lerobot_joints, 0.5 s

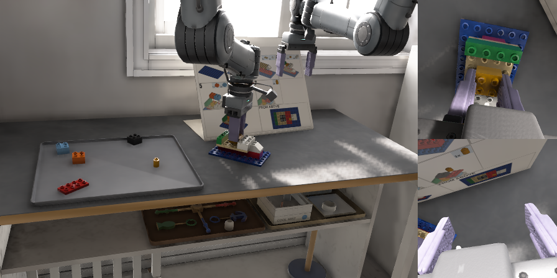R joints 9 0 0 91 0 -101 0, 486 -246 210, 0 0 -100, 0 -100 0, 94. L joints 1 -6 -38 73 20 -77 67, 346 -6 60, 0 0 -100, 74 -67 0, 30. Torso joints 679. Base. Camera -666 417 486, 88 -30 -38, -30 -95 6
{"right_j1.pos": 9.1, "right_j2.pos": 0.0, "right_j3.pos": -0.1, "right_j4.pos": 91.5, "right_j5.pos": 0.3, "right_j6.pos": -100.6, "right_j7.pos": -0.1, "right_grip.pos": 100, "left_j1.pos": 0.5, "left_j2.pos": -6.1, "left_j3.pos": -38.2, "left_j4.pos": 73.4, "left_j5.pos": 20.3, "left_j6.pos": -76.8, "left_j7.pos": 66.7, "left_grip.pos": 32, "t1.pos": 679.3, "forward.pos": 0.0, "left.pos": 0.0, "turn_left.pos": 0.0}

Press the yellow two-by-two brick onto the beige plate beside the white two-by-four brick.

{"right_j1.pos": 9.1, "right_j2.pos": 0.0, "right_j3.pos": -0.1, "right_j4.pos": 91.5, "right_j5.pos": 0.3, "right_j6.pos": -100.6, "right_j7.pos": -0.2, "right_grip.pos": 100, "left_j1.pos": 0.5, "left_j2.pos": -6.5, "left_j3.pos": -37.5, "left_j4.pos": 71.8, "left_j5.pos": 19.8, "left_j6.pos": -75.4, "left_j7.pos": 66.6, "left_grip.pos": 0, "t1.pos": 679.2, "forward.pos": -0.1, "left.pos": 0.2, "turn_left.pos": 0.0}
